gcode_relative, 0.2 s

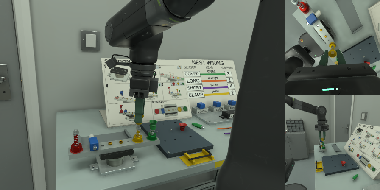R 483 -1 148, 0 -1 -100, 88 -48 0, 27. Base. Camera 18 194 364, 88 -38 -29, -37 -92 7

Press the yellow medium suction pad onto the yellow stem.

G91 G1 X-0.4 Y-0.2 Z-8.2 A0.0 B0.0 C0.0 S0.4
